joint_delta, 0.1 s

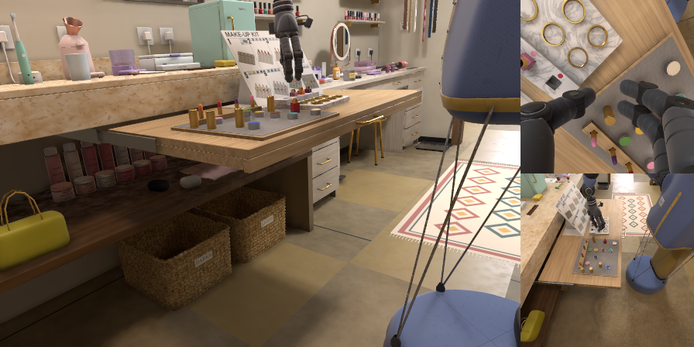R joints 120 31 -113 123 -67 24 57, 590 -75 929, -12 6 -99, -56 82 12, 29, tips 0 -27 177, 15 25 178, -15 24 178. Torso joints 565. Base. Camera 164 985 987, 44 -84 -31, -89 -44 -7

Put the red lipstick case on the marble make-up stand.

R481467528508519490616499t500500500i500500500m500500500 T501 B500500500
